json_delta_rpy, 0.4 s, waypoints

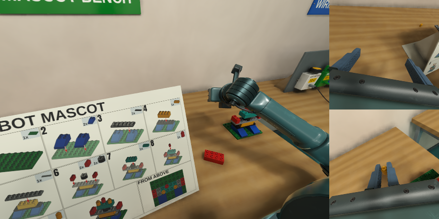R 525 -385 132, 78 -30 -55, -36 -93 0, 14. L 302 435 159, 74 -34 -57, -42 -91 -1, 110. Base. Camera 114 -27 414, 79 -25 -57, -30 -95 0

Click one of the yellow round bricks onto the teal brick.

{"right": {"position": {"x": -62.5, "y": -42.1, "z": 15.1}, "rotation": {"roll": -0.3, "pitch": 0.3, "yaw": -10.0}, "grip": 0.01}, "left": {"position": {"x": -0.2, "y": 0.1, "z": 0.0}}, "base": {"forward": -0.1, "left": -0.3, "turn_left": 0.0}}
